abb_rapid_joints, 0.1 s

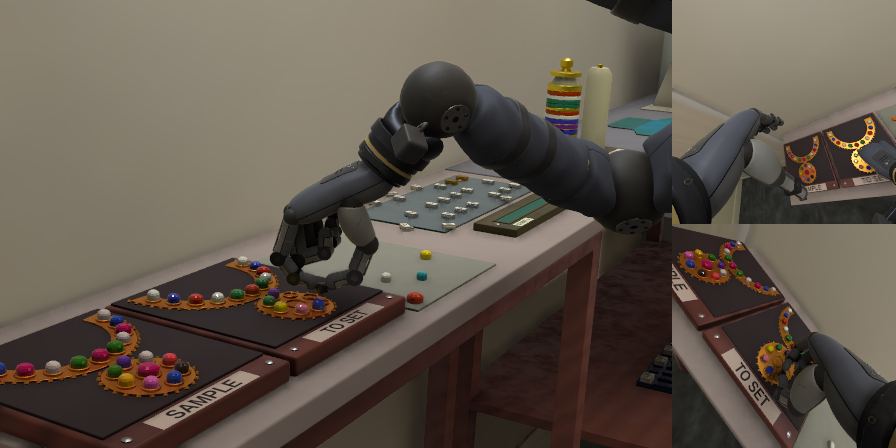R joints 48 28 -48 106 31 -87 41, 575 -107 34, 0 0 -100, 98 18 0, 2, tips 18 34 106, 19 56 108, 6 45 63, -10 42 56, -22 42 51. L joints 108 11 -70 71 67 -99 55, 611 11 365, 0 0 -100, -100 0 0, 96, tips 15 12 123, 21 -106 124, 4 -106 125, -13 -107 122, -28 -104 102. Torso joints 665. Camera 264 829 360, 29 -92 -25, -95 -31 4
T_ROB_R: MoveAbsJ [47.6,28.3,-47.7,105.6,31.0,-86.7,40.9], vmax, fine, tool0;
T_ROB_R: g_MoveTo 1.6;
T_ROB_R: Set_thumb [17.8,34.2,106.4];
T_ROB_R: Set_index [18.7,56.3,108.2];
T_ROB_R: Set_middle [6.4,45.2,62.7];
T_ROB_R: Set_ring [-9.7,42.2,56.0];
T_ROB_R: Set_little [-22.0,41.7,51.2];
T_ROB_L: MoveAbsJ [108.5,10.6,-69.6,70.9,67.0,-99.1,55.2], vmax, fine, tool0;
T_ROB_L: g_MoveTo 96.0;
T_ROB_L: Set_thumb [15.1,12.0,123.1];
T_ROB_L: Set_index [21.1,-105.7,124.2];
T_ROB_L: Set_middle [4.0,-106.2,125.3];
T_ROB_L: Set_ring [-12.5,-106.9,121.5];
T_ROB_L: Set_little [-28.1,-104.4,102.2];
Set_torso [665.3];

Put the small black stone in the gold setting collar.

T_ROB_R: MoveAbsJ [47.2,28.4,-47.8,105.4,30.7,-86.1,40.9], vmax, fine, tool0;
T_ROB_R: g_MoveTo 0.4;
T_ROB_R: Set_thumb [17.8,42.2,102.4];
T_ROB_R: Set_index [19.7,49.3,104.2];
T_ROB_R: Set_middle [6.5,45.3,62.7];
T_ROB_R: Set_ring [-9.8,41.7,56.5];
T_ROB_R: Set_little [-21.7,41.7,51.2];
